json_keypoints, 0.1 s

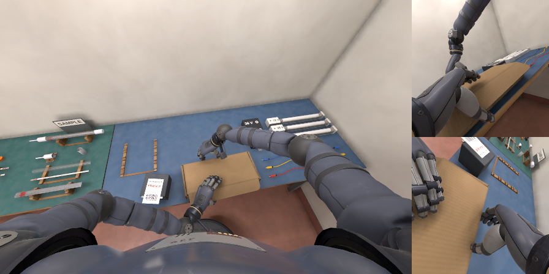R 492 -25 848, -1 -23 -97, -2 97 -23, 60, tips 13 9 124, 19 84 125, 4 84 125, -13 85 122, -27 87 109. L 320 -53 844, 44 -51 -74, -77 21 -60, 96, tips 16 9 123, 21 -104 125, 4 -104 125, -12 -105 121, -28 -103 103. Base. Head 0 56. Camera 120 1 1593, 57 0 -82, 0 -100 0
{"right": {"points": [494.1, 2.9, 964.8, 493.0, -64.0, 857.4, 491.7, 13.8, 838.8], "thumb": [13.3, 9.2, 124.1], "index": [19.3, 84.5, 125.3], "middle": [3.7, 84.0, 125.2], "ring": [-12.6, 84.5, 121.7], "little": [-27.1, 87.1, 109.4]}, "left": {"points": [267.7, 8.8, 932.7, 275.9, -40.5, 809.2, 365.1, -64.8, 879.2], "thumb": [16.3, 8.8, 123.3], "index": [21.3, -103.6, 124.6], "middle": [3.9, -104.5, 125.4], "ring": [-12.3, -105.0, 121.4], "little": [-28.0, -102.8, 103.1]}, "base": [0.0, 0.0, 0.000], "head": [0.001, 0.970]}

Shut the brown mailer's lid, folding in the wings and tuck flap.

{"right": {"points": [490.9, 1.5, 960.0, 488.5, -57.2, 850.3, 487.1, 6.3, 835.8], "thumb": [17.9, 13.8, 124.3], "index": [20.8, 83.7, 125.4], "middle": [3.8, 83.7, 125.3], "ring": [-12.5, 84.5, 121.7], "little": [-27.0, 86.3, 109.4]}, "left": {"points": [286.9, 10.4, 949.1, 300.6, -38.9, 828.8, 380.8, -59.8, 891.2], "thumb": [11.5, 5.4, 123.5], "index": [21.2, -103.7, 124.6], "middle": [4.0, -104.9, 125.3], "ring": [-12.3, -105.1, 121.4], "little": [-28.0, -102.6, 102.9]}, "base": [0.1, 0.0, 0.000], "head": [0.001, 0.968]}
